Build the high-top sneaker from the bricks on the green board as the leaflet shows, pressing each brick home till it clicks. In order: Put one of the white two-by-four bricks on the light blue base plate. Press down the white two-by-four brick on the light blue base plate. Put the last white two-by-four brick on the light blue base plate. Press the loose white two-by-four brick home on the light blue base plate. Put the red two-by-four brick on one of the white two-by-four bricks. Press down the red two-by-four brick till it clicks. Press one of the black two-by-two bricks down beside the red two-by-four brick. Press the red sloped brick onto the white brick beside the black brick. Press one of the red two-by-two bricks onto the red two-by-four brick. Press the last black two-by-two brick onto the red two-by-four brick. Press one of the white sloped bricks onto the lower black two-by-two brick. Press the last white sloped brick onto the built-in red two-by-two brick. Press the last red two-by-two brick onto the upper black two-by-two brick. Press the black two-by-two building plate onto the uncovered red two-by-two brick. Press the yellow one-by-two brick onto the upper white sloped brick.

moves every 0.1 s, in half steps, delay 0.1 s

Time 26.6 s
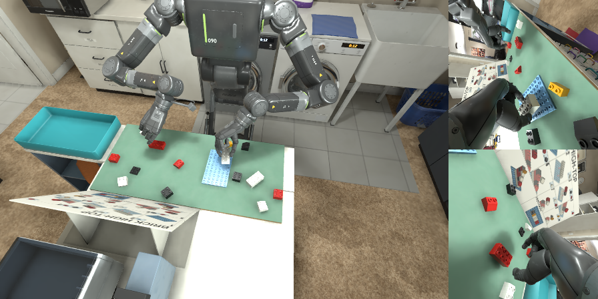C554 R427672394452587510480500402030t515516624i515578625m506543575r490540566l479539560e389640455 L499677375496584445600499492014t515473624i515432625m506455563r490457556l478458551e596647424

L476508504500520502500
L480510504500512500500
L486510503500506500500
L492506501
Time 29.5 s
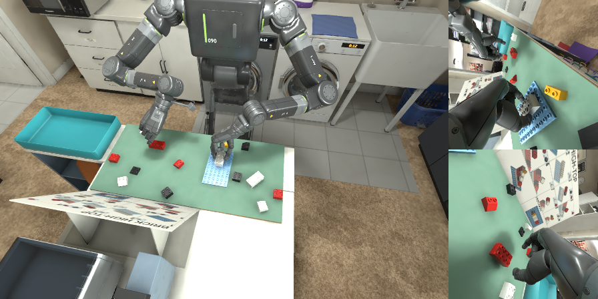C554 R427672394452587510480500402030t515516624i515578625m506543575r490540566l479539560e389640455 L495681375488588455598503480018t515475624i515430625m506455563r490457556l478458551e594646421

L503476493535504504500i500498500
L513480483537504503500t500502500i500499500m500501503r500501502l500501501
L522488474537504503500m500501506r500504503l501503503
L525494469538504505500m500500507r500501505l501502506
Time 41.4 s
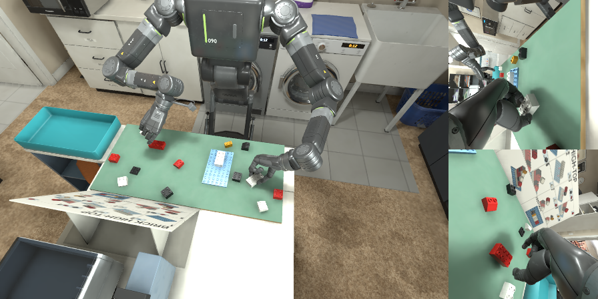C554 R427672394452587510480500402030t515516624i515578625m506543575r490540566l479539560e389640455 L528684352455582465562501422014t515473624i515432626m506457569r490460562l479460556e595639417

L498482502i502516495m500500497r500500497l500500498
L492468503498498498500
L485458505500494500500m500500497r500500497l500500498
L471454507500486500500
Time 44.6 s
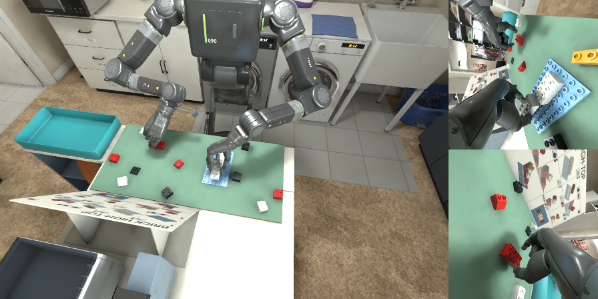C554 R428682394452587510479500402024t515520624i515575625m506543573r490540565l479539559e390643456 L492679358487582444598501480015t515474624i515433625m506455562r490457556l478458551e587647418

R500516502 L499510506
R500508502 L501504506
Rt500498500 L501502504
L500502502
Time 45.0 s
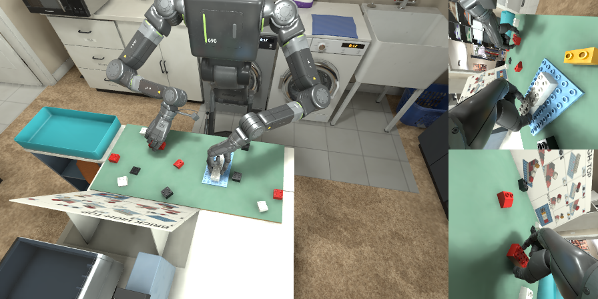C554 R428685394453587510479500402027t515518625i515576626m506543574r490540566l478539560e390644457 L492682359487582444598501480015t515474624i515433625m506455562r490457556l478458551e587648419

hold
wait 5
Lt501492498i501508498
L500496500504500499500t500501500i500501500
L500490500513502502500i500499500
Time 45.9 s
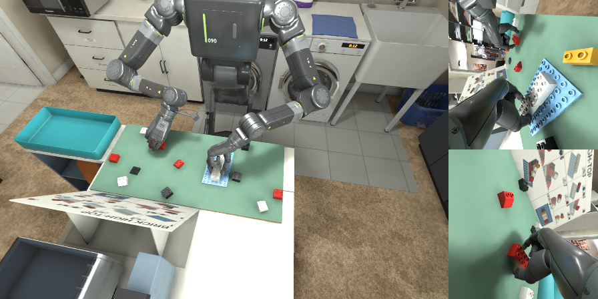C554 R428685394453587510479500402027t515518625i515576626m506543574r490540566l478539560e390644457 L492682359487582445598501480016t515474624i515432625m506455562r490457556l478458551e586648419

L501484496523502502500t500501500i500498500
L501478494531502502500t500501500i500498500
L503474493535504502500t500502500i500498500
L514480485537504501500t500503500m500501502r500501501l500501501
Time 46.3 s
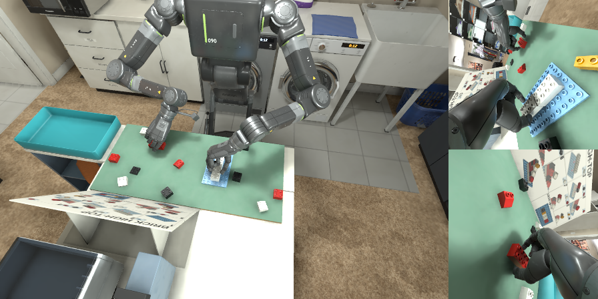C554 R428685394453587510479500402027t515518625i515576626m506543574r490540566l478539560e390644457 L492679358485592463597507479019t515476624i515430625m506455562r490457556l478458551e583644414

R500498502 L522486476537504503500t500502500m500501505r500503503
L526494473537504503500m500501506r500502506l501502505
L522498476535504504500m500500506l501501503
L512504488523502502500m500500506r500500503l501501506
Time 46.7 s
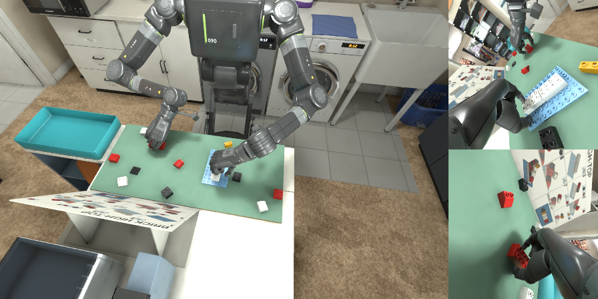C554 R428685394453587510479500402027t515518625i515576626m506543574r490540566l478539560e390644457 L496678354482598489597515479021t515478624i515429625m507456568r490460561l479460555e577640409

L504512497m500500502r500500502l500501504
L500518502m500500502r500500502l500501504
L500522502m500500502r500500502l500500502
L502524502r500500502
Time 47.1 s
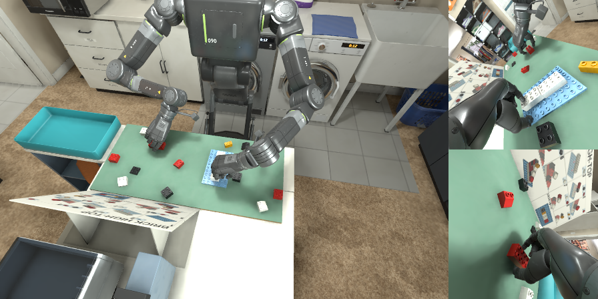C554 R428685394453587510479500402027t515518625i515576626m506543574r490540566l478539560e390644457 L496680353481598493596517479021t515478624i515428625m507456572r490460564l478461559e576640409

L502528502r500500502
Lm500500501r500500502
L502524502
L502508502i501500501
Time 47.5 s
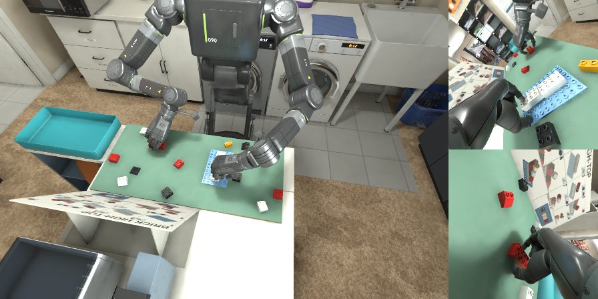C554 R428685394453587510479500402027t515518625i515576626m506543574r490540566l478539560e390644457 L496680353480598493596518479021t515478624i514428625m507456573r490460566l478461559e575641409

L503490504
L504482509
L503480518
L508486535
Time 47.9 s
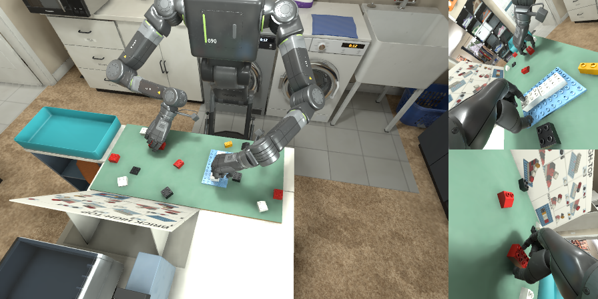C554 R428685393453587510479500402027t515518625i515576626m506543574r490540566l478539560e390644457 L497678355482598493596516479021t515478624i515428626m507456574r490460566l478461559e577640409

L511494547
L509504537e527506513
L503514516
L501520504
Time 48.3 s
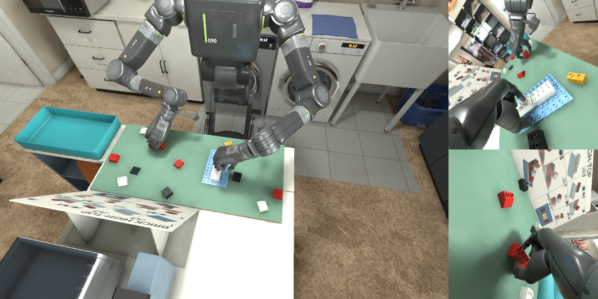C554 R428685394453587510479500402027t515518625i515576626m506543574r490540566l478539560e390644457 L498679361482598492597516479021t515478624i515428626m507456574r490460566l478461559e583641412

L500522502502500500500
L502524502
L502526502i499500500
L502528502
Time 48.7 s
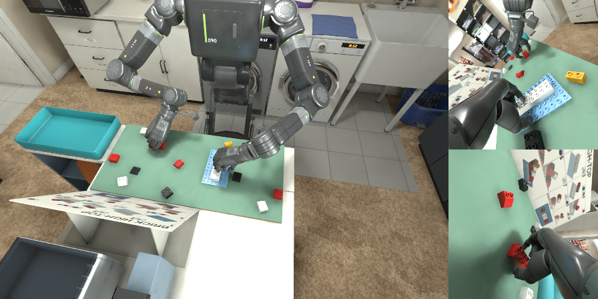C554 R428685394453587510479500402027t515518625i515576626m506543574r490540566l478539560e390644457 L498680362480598493596518479021t515478624i515428625m507456574r490460566l478461559e582642412

L502524500
L502506500
L502488500
L502480498
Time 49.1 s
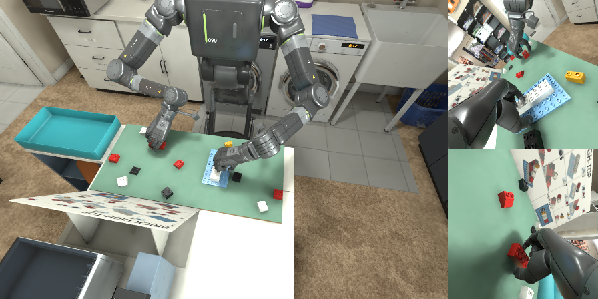C554 R428685394453587510479500402027t515518625i515576626m506543574r490540566l478539560e390644457 L498680362482598494596517479021t515478624i514427626m507456574r490460566l478461559e582642412

L503478493
L505484485
L507490480
L505502485
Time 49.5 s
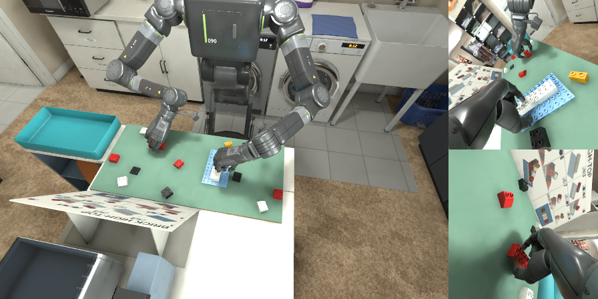C554 R428685394453587510479500402027t515518625i515576626m506543574r490540566l478539560e390644457 L499677358483598493597516479021t515478624i515428626m507456574r490460566l478461559e581640410

L502512491
L500518498
L500522502
L501526504
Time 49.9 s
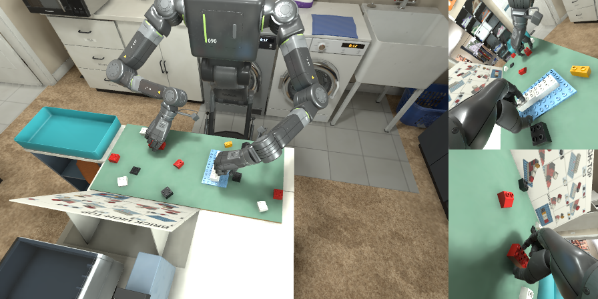C554 R428685394453587510479500402027t515518625i515576626m506543574r490540566l478539560e390644457 L499680357482598493596516479022t515478624i514426626m507456574r490460566l478461559e580641410

L502528502i501502500
L504530501
hold
Li501502500
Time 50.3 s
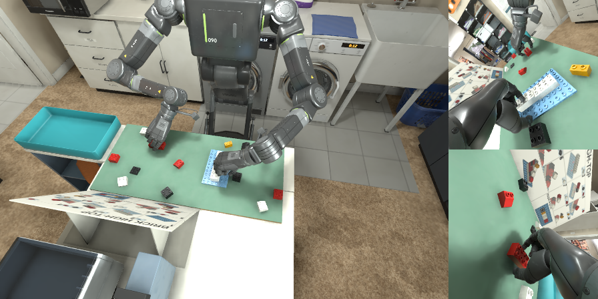C554 R428685394453587510479500402027t515518625i515576626m506543574r490540566l478539560e390644457 L499680357480598493596518479021t515478624i514427625m507456574r490460566l478461559e579642411

hold
hold
Li501503501
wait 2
L504532501
L504534501
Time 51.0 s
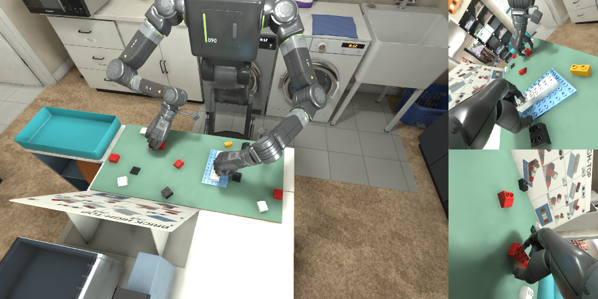C554 R428685394453587510479500402027t515518625i515576626m506543574r490540566l478539560e390644457 L499680357479598493596519479021t515478624i515428625m507456574r490460566l478461559e579642411

L502532502i501502501
hold
Li501501501
hold
Li501500501
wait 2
Rt500506500i499494500 L502516502i501499501
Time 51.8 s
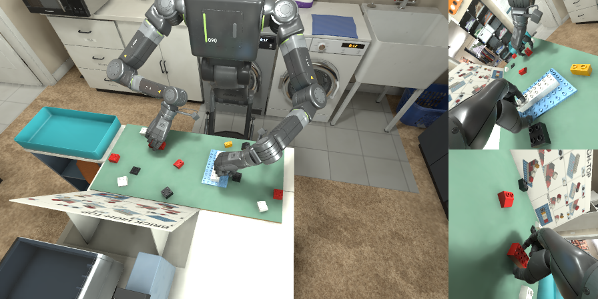C554 R428685394453587510479500402027t515518625i515576626m506543574r490540566l478539560e390644457 L499681357479598493596519479020t515478624i515429625m507456574r490460566l478461559e579642411

L500500502
Rt500506500i500494500 L498490502
Rt500505500i500493500 L498482502
Rt500505500i500493500 L501478504i499500499
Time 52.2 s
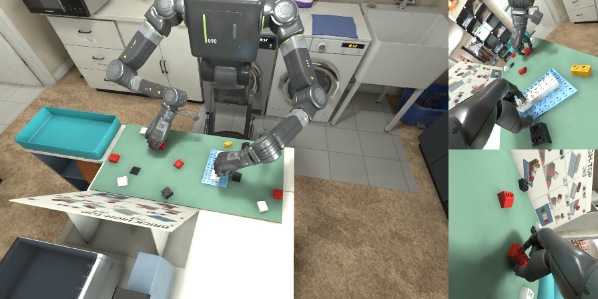C554 R428685393453587510479500402018t515524625i515569626m506543574r490540566l478539560e390644457 L499679357482598494596516479021t515478624i516428626m507456574r490460566l478461559e579641410

Rt500505500i500493500 L505478503i499500499
Rt501506498i501493498r500500499l501500499 L513472504498500500500
Rt501512497i502488496m500500497r500500497l501500497 L521466502494500499500e526484499
Rt502517495i503484494 L531464504487500498500e540482507
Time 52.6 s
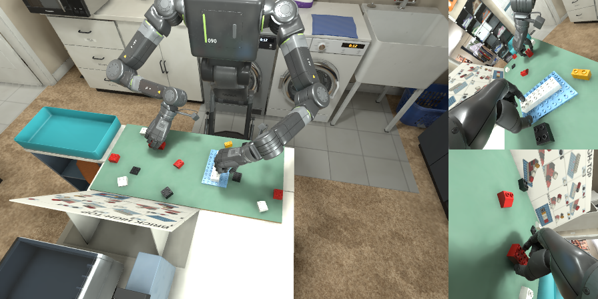C554 R428685394453587510479500402016t515525625i515567626m506543574r490540565l479539559e390644457 L501674357483598491597515479021t515478624i515429625m507456574r490460566l478461559e582639410

Rm500500497r500500497 L540466507479502498500
Rt501518495i502484495m500500497r500500497l501500497 L546470508473504499500
Rm500500497 L550474507471504499500
R502492502t501517496m500500497r500500497 L554478506469502498500
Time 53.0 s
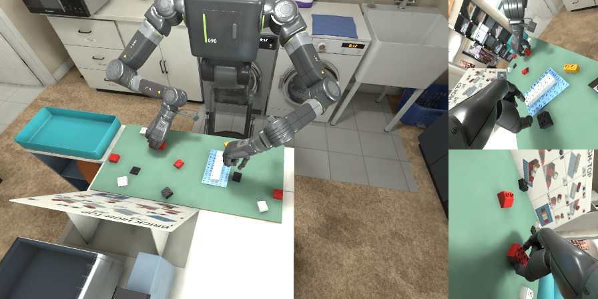C554 R428685394453587510479500402015t515526624i515567625m506543569r490540562l479539555e390644457 L510667357483595474596510475021t515478624i515428625m507456574r490460566l478461559e594636414

R508486501m500500497r500500497l500500498 L554482508469502498500
R520478496500496500500 L552484509469504498500
R533474492500492500500m500500497r500501497l500500498 L548488507471504499500
R539476491500484500500 L546492506478502500500
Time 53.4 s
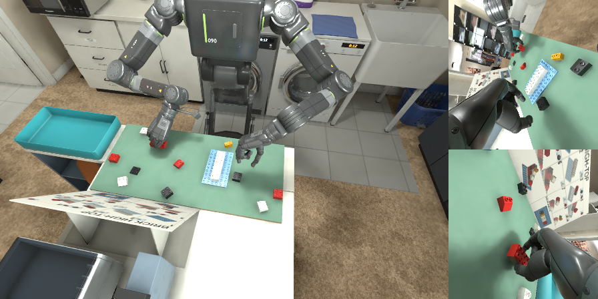C554 R432681393452587509482500402015t515525624i515566625m506544566r490540559l479539553e392644454 L521664358484587454596503471021t515478624i515428625m507456574r490460566l478461559e606635422

R541482492500476500500m500500497l500501498 L543496504484500499500
R543484492500468500500 L533500504490500500500
R545486492500464500500m500501498r499501499 L523506504494502501500
R545488492500464498500 L511506502
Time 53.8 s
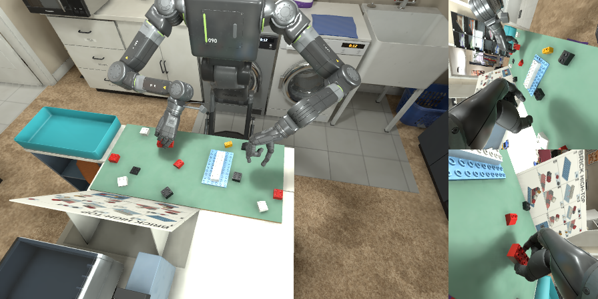C554 R441678390451587499503500400015t515525624i515566625m506544563r490541557l479540551e394643451 L529664358483583447596500471021t515478624i515428625m507456574r490460566l478461559e612633428

R547488491500462498500m500501499l500501499e500488488 L504504501
R547488491500462500500r500502499e499486486
R547490491500462500500e502488487
R549490491500462498500e502490489
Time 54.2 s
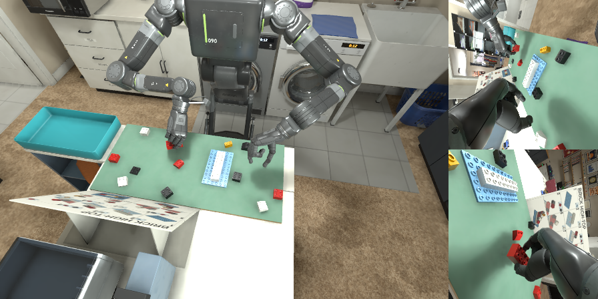C554 R451676387453587486530501405015t515525624i515566625m506545562r490543556l478541551e394640449 L529665358483583447596501470021t515478624i515428625m507456574r490460566l478461559e612634429

R549492491500462498500
R547490489500462498500
R547492489500462498500
R547494491500464500500
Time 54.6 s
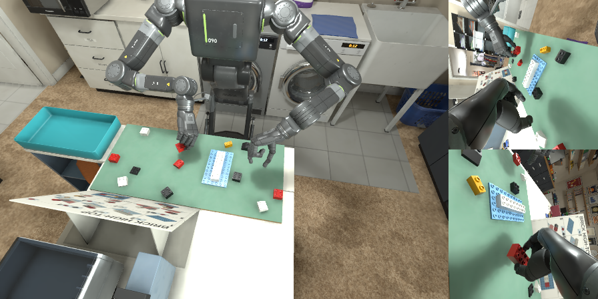C554 R462674384459588474555500416015t515525624i515566625m506545562r490543556l478541550e395639446 L529665358483583447596501471021t515478624i515428625m507456574r490460566l478461559e612634429

R547494491498462500500
R545494490500462498500
R547494489500462498500
R547494489500464498500
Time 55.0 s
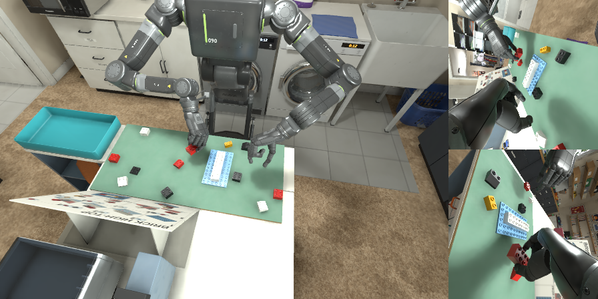C554 R473674381468587464576500435015t515525624i515566625m506545562r490543556l478541550e397636443 L529665358483583447596501471021t515478624i515428625m507456574r490460566l478461559e612634428

R547496489500462498500
R545496490500462498500e508478478
R545496490500464500500
R543496490500466500500
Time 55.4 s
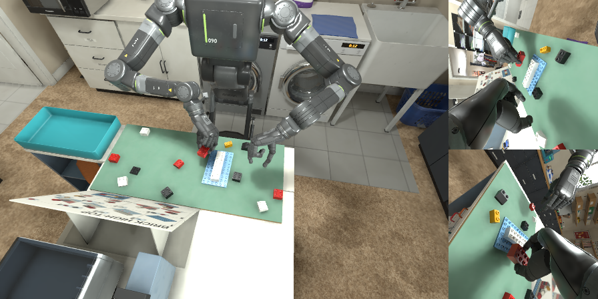C554 R483673378479587456590500457015t515525624i515566625m506545562r490543556l478541550e399633438 L529665358483583447596501471021t515478624i515428625m507456574r490460566l478461559e612634428

R539498491500468498500
R539500493500472498500
R535502492500478500500
R531506494500486500500
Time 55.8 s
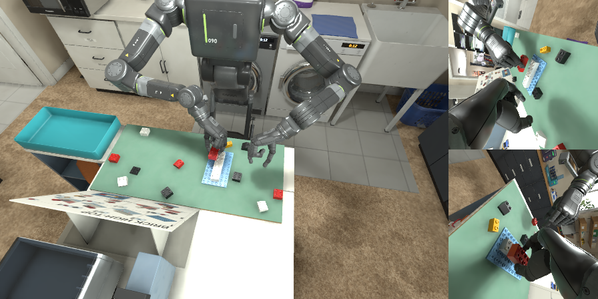C554 R492674376488588453597501477015t515525624i515566625m506545562r490543556l478541550e403630434 L529665358483583447596501471021t515478624i515428625m507456574r490460566l478461559e612634428

R524506496500494498500
R514506499500498498500
R504502499
hold
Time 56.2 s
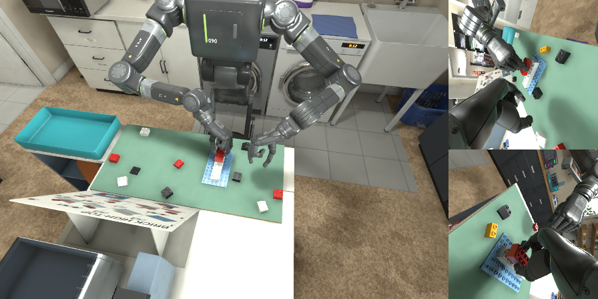C554 R496675375490588453598500479015t515525624i515566625m506545562r490543556l478541550e406631432 L529665358483583447596501471021t515478624i515428625m507456574r490460566l478461559e612634428

R498498502
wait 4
R496498503
hold
hold
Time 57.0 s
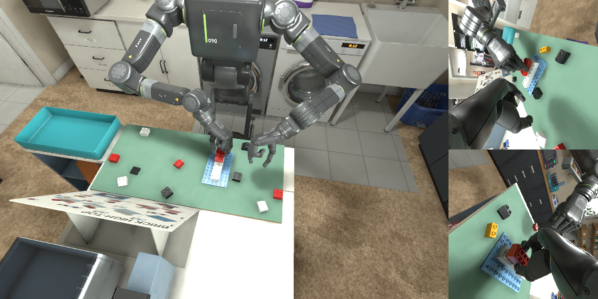C554 R496675375490588453598500479015t515525624i515566625m506545562r490543556l478541550e405631432 L529665358483583447596501470021t515478624i515428625m507456574r490460566l478461559e612634428

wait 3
Rt500517495i503484496
hold
hold
R496502501500500502500
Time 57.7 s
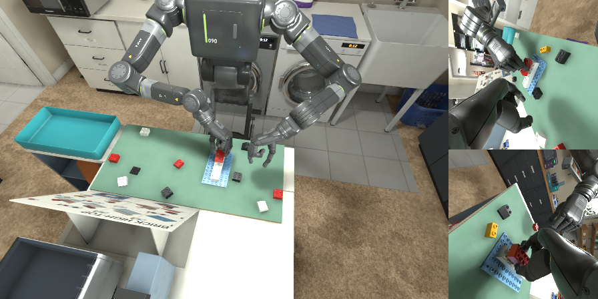C554 R496675375490588453598500479015t514526624i516567626m506545562r490543556l478541550e405631433 L529665358483583447596501471021t515478624i515428625m507456574r490460566l478461559e612634428

R494508499
R494510499
R496508501
R498504502
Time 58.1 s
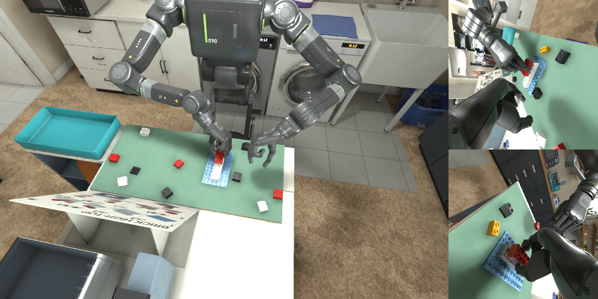C554 R495677374489588453598501479015t513526624i516567626m506545562r490543556l478541550e406631433 L529665358483583447596501471021t515478624i515428625m507456574r490460566l478461559e612634428

R498504502t503516496
R498502502
R498502502
hold
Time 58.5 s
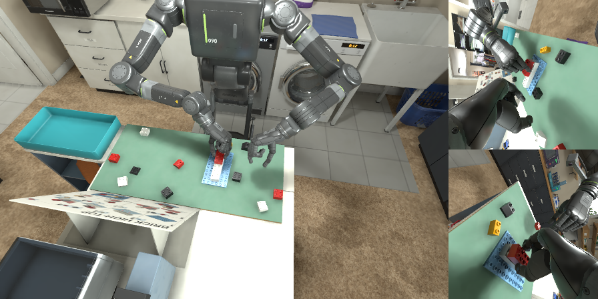C554 R495678374489588453598501479015t514526624i516567626m506545562r490543556l478541550e406632433 L529665358483583447596501470021t515478624i515428625m507456574r490460566l478461559e612634428

hold
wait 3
R499502504500504502500
R501502504500510502500
Rt504517496
